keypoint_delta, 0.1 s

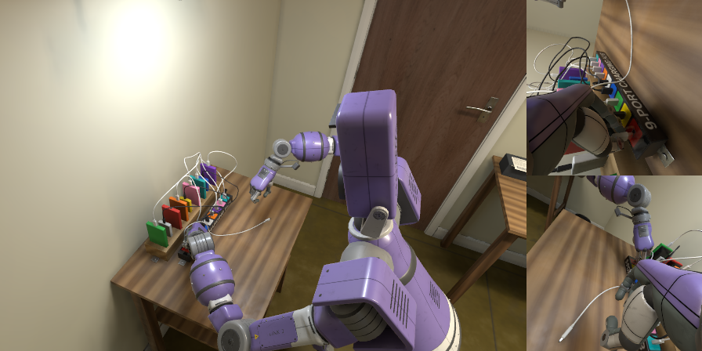R 66 929 903, -2 100 -2, -68 -3 -73, 16, tips 17 25 107, 17 69 108, 7 44 74, -10 40 66. L -197 984 721, -63 75 18, -35 -6 -94, 3, tips 15 -36 125, 25 -53 126, 7 -54 126, -10 -43 56. Base. Camera 1049, 5 66 75, 100 -8 0

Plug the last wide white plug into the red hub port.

R500500500497499497503500503t500500500i500500500m499500500r500501499 L513511495485484511481484502t502483494i498509497m499508496r500501500 B500500500
